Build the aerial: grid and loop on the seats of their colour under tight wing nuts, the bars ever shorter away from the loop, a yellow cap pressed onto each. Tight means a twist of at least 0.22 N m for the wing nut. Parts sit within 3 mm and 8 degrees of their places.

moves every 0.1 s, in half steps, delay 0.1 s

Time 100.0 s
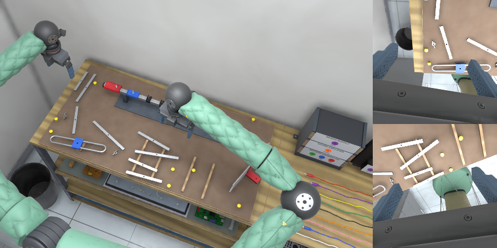C559 R508788414500600500587500451110e603752333 L386797483500600500587500451110e304777393

R501498496 L501496496
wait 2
Re495504512 Le506490507
hold
R501498498e497498511 L501498498e506486507
Re497498511 Le504484507
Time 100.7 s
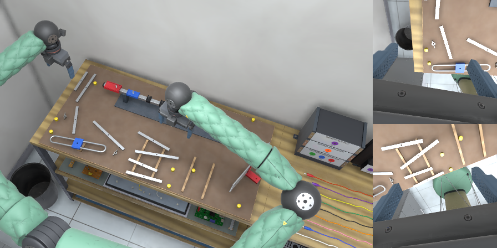C559 R508788414500600500587500451110e604751333 L386797483500600500587500451110e304776393

Re498496513 Le504482505
Re498496513 Le504482505
Re498494513 Le504480505
Re498494513 Le504480505
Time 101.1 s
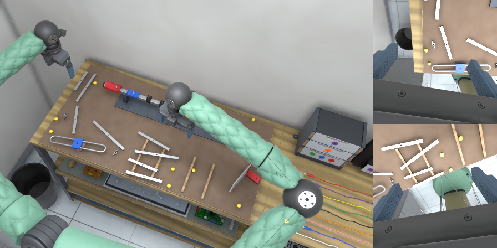C559 R508788414500600500587500451110e605748333 L386797484500600500587500451110e303773393

Re500492513 Le504478505
Re500490515 Le502474506
Re500488515 Le502472506
Re498488515 Le504472505
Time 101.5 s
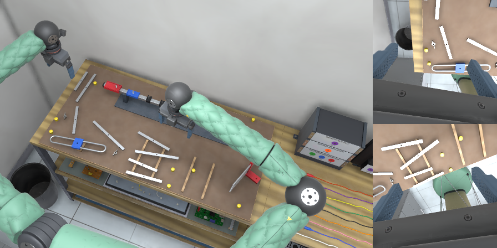C559 R508788414500600500587500451110e606745334 L386797484500600500587500451110e302769393

Re498488513 Le504470505
Re498488515 Le504468505
Re500486515 Le502466506
Re500484515 Le502464506
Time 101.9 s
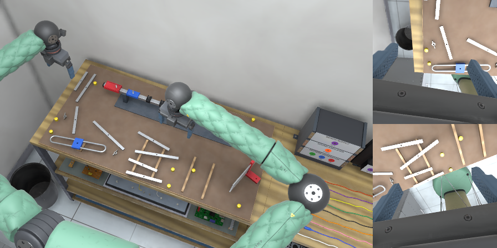C559 R508788414500600500587500451110e607741335 L386797484500600500587500451110e301765392

Re498484515 Le504462505
Re498488515 Le504462505
Re498486515 Le504462505
Re498484515 Le504462507
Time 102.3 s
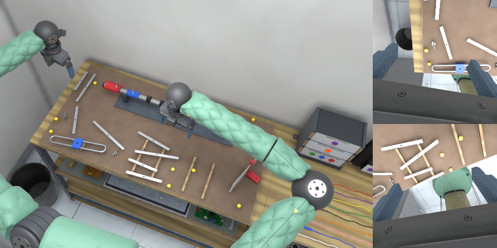C559 R508788414500600500587500451110e608736336 L386797484500600500587500451110e300759392

Re498484515 Le504458507
Re498486515 Le504456507
Re498484515 Le506454507
Re496484516 Le507454508
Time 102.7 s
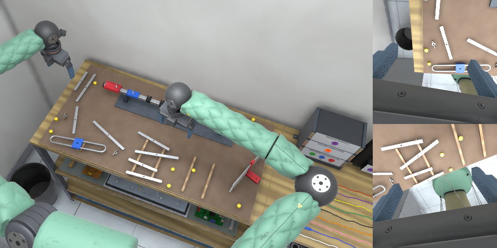C559 R508788414500600500587500451110e609731337 L386797484500600500587500450110e299752391

Re496484516 Le507452508
Re496484514 Le507452508
Re496486514 Le507454510
Re496486514 Le509454510
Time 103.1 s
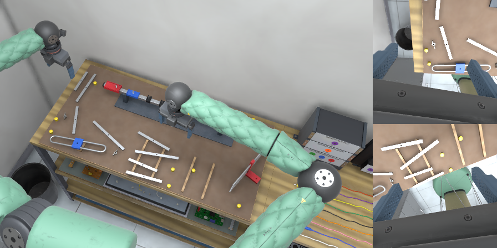C559 R508788414500600500587500451110e609726338 L386797484500600500587500451110e299745391

Re496488514 Le509454510
Re496488514 Le510454512
Re494486514 Le510450512
Re494488514 Le510450514
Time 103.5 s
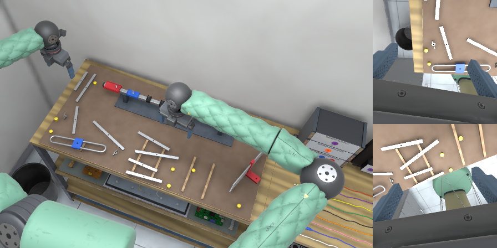C559 R508788414500600500587500451110e610722339 L386797484500600500587500450110e299738391

Re494488514 Le512450513
Re494488514 Le513450515
Re494488514 Le513448515
Re494486514 Le513444517
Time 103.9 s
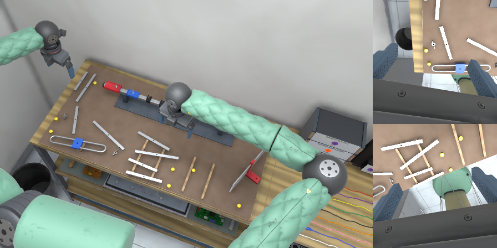C559 R508788414500600500587500451110e610718340 L386797484500600500587500450110e299730391

Re493486512 Le513446517
Re493490512 L499494496e515452516
Re493494512 Le515458516
Re493494512 Le515460516
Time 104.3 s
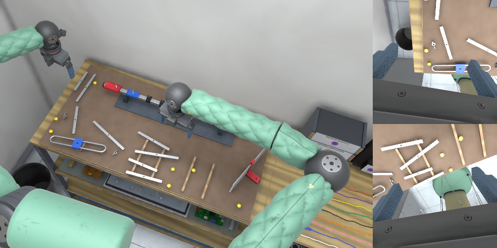C559 R508789414500600500587500451110e610714341 L386797484500600500587500450110e299723392

Re493494511 Le516462518
R501496496e493498511 Le516466518
Re493500511 Le516468518
hold
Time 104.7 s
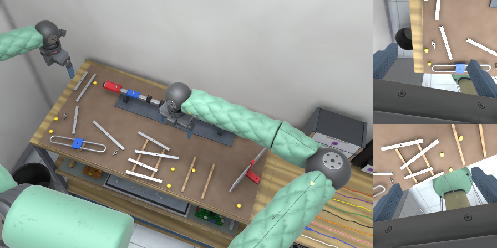C559 R508788414500600500587500451110e610712341 L386797484500600500587500451110e300718392

Re493502511 L501494496e515474516
Le516476518
R501494498
hold
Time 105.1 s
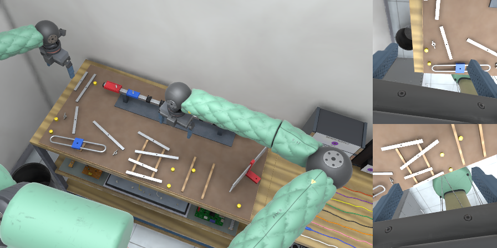C559 R508788414500600500587500451110e610711341 L386797484500600500587500450110e300716393

hold
hold
hold
L502490493500498500460
L503486491500494500460
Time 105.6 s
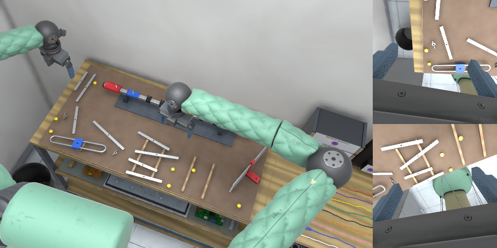C559 R508788414500600500587500451110e610711341 L386797483500600500587500451110e300717393

L504492484500488500460e507498508
L506506477500480500500e504510507
L508526471500472500460e505516509
L513542465500468500462e507508510
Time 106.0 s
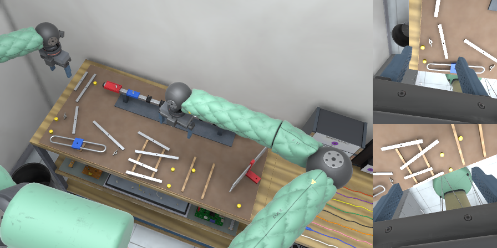C559 R508788414500600500587500451110e610711341 L387799480500600500593500464065e298721391

L512562463500466500500e511506516
L513578465502464499500e513502517
L511590467500468500500
L510596472500472500500
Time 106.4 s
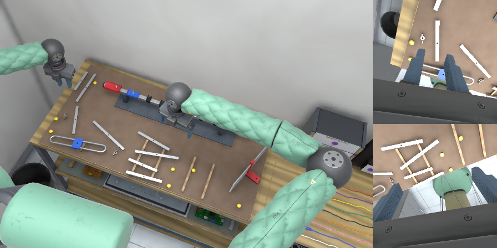C559 R508788414500600500587500451110e610711341 L390815473500600500599500488032e299723392

L510600476500476500500
L507598481502482499500
L504602484502488499500e547492553
L502598487500492500500
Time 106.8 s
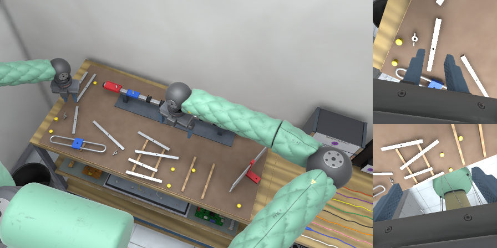C559 R508788414500600500587500451110e610711341 L391838470500600500600500502032e304723398

L502586491500494500500e544510550
L500572494e534524538
R499496496e494510508 L501548496e526524526
Re494508508 L499526496e521516521
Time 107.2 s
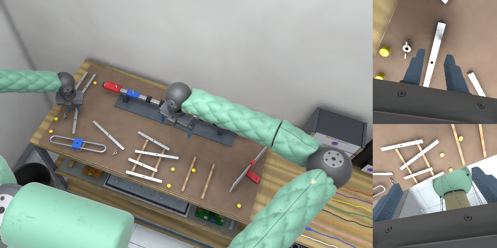C559 R508788414500600500587500451110e610711342 L392854469499600500600501505032e309726404

L501508496
hold
hold
hold
hold
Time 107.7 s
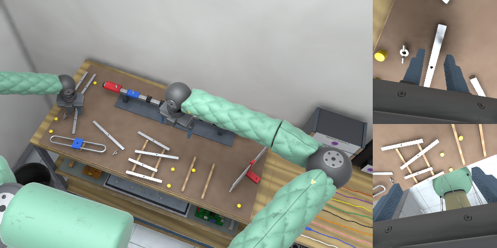C559 R508788414500600500587500451110e610711341 L392856469500600500600500505032e310727404

hold
hold
L500492494
hold
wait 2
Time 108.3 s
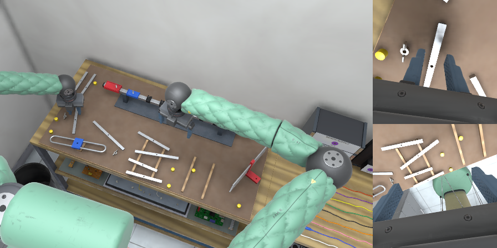C559 R508788414500600500587500451110e610711342 L392856468500600500600500505032e309727404

R511496501500500500460 L499504498500498500500
R523498506500502500460 L500510500e517512514
R544508514500504500460 L501516498e515516514
R563518523500506500460 L501520496e520514519
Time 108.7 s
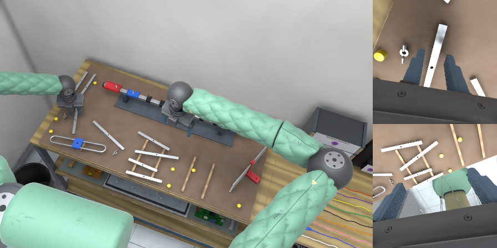C559 R511788415500600500587500450077e612712340 L392857469500600500600500506032e310729405

R580528531500508500467 L501514498e520512519
R591536533502508499500 L502506499e517512516
R594542535502508499500 L499502498
R594542537502508499500 L499498498501500498468
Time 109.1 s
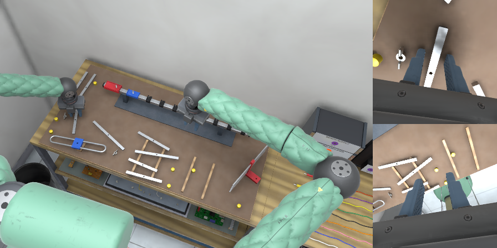C559 R529796422500600500584500445036e618717333 L392861468500600500600500506032e311730405

R590540536500508500500
R592542535500508500500 L499496496500500500500
R592544535502508499500
R594544537502510499500e502532499
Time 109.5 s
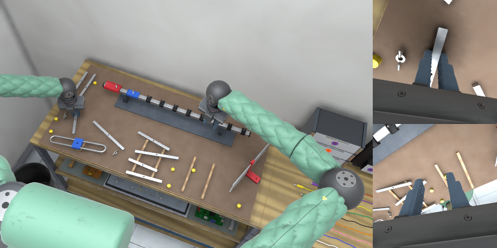C559 R548805431500600499580500440036e621723329 L391861468500600500600500506011e310730405

R594544537502510499500e497526505
R594546535502508499500
R590544536502508499500
R594544537500508500500
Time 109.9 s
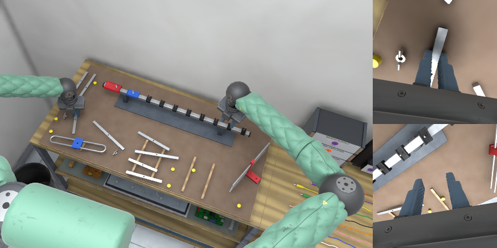C559 R568816439500600500576500435036e622728328 L392861468500600500600500506011e310731404

R592544535500508500500 L501486498
R594546535501508498500 L505472496
R589546534501508498500 L517452495500502500500e502500501
R590546536502508499500 L532436495
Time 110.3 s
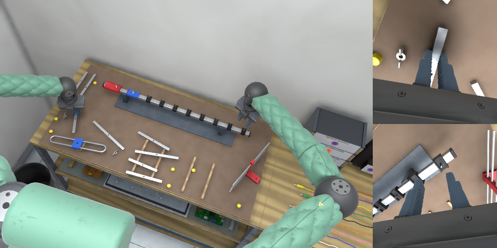C559 R588826448500600500572500431036e620735330 L392858468500600500600500505011e308731403

R590544536502508499500 L557428494500504500500
R592546535502510499500 L580428495500506500500
R583540534502508499500 L594434495500506500500
R569534528502506499500 L598446494500506500500
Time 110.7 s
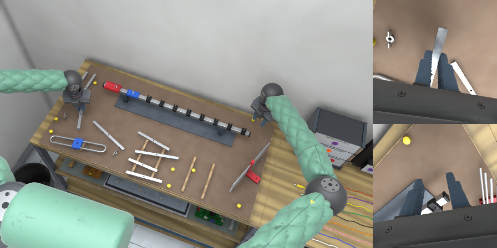C559 R607836455499600500567500426036e616743334 L406843468501600500600499502011e312729407

R545522518 L604454492500508500500e571486564
R528512509501502498500 L598462492500508500500
R511500501 L561474494
R501496498
